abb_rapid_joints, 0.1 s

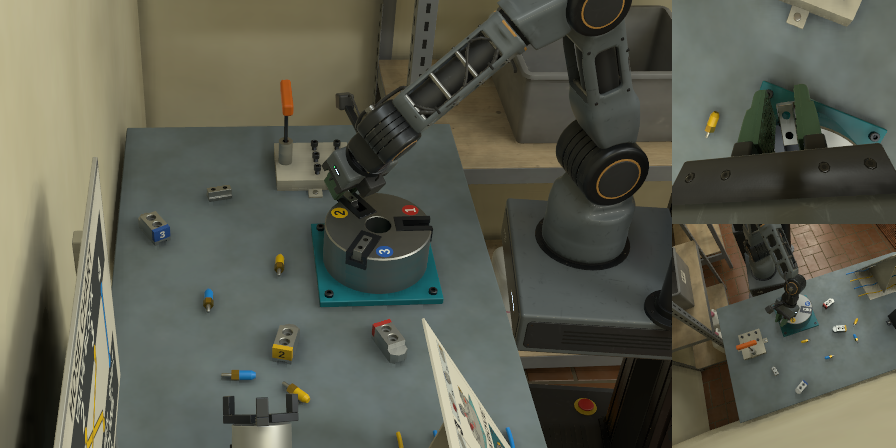R joints -20 10 121 -44 48 102, 469 45 100, 33 -43 -84, -79 -61 0, 21. Torso joints 442. Base. Camera 469 1470 1162, 0 -78 -63, -100 -4 5
MoveAbsJ [-19.9,9.7,120.7,-44.3,47.8,102.4], vmax, fine, tool0;
g_MoveTo 21.4;
Set_torso [442.0];
Set_base [0.0,0.0,0.0];

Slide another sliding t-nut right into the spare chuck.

MoveAbsJ [-19.8,9.7,120.7,-44.2,47.8,102.2], vmax, fine, tool0;
g_MoveTo 25.6;
Set_base [0.1,0.0,0.0];
